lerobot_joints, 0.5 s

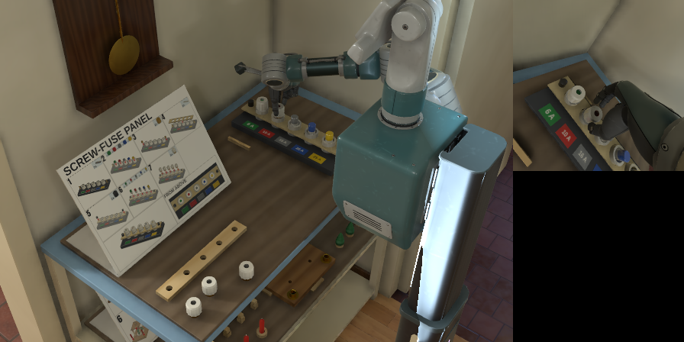R joints 58 51 -72 82 34 -87 102, 594 -376 104, 0 0 -100, 37 -93 0, 40, tips 14 19 124, 24 74 126, 6 75 125, -10 41 59, -22 40 53. Torso joints 759. Base. Camera -354 931 1309, 46 -58 -67, -79 -62 0
{"j1.pos": 57.8, "j2.pos": 51.0, "j3.pos": -71.8, "j4.pos": 82.0, "j5.pos": 34.5, "j6.pos": -86.9, "j7.pos": 102.2, "grip.pos": 42, "thumb_x.pos": 14.4, "thumb_y.pos": 19.1, "thumb_z.pos": 124.4, "index_x.pos": 24.0, "index_y.pos": 74.4, "index_z.pos": 125.6, "middle_x.pos": 5.7, "middle_y.pos": 74.7, "middle_z.pos": 125.4, "ring_x.pos": -9.9, "ring_y.pos": 40.9, "ring_z.pos": 59.0, "little_x.pos": -21.7, "little_y.pos": 40.4, "little_z.pos": 52.8, "t1.pos": 759.2, "forward.pos": 0.0, "left.pos": 0.0, "turn_left.pos": 0.0}

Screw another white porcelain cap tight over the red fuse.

{"j1.pos": 59.5, "j2.pos": 65.9, "j3.pos": -79.0, "j4.pos": 87.7, "j5.pos": 50.5, "j6.pos": -43.1, "j7.pos": 46.9, "grip.pos": 43, "thumb_x.pos": 15.2, "thumb_y.pos": 18.7, "thumb_z.pos": 124.4, "index_x.pos": 24.0, "index_y.pos": 74.6, "index_z.pos": 125.5, "middle_x.pos": 6.4, "middle_y.pos": 74.4, "middle_z.pos": 125.4, "ring_x.pos": -9.8, "ring_y.pos": 41.1, "ring_z.pos": 64.3, "little_x.pos": -20.6, "little_y.pos": 38.0, "little_z.pos": 57.8, "t1.pos": 758.7, "forward.pos": 0.0, "left.pos": 0.0, "turn_left.pos": 0.0}
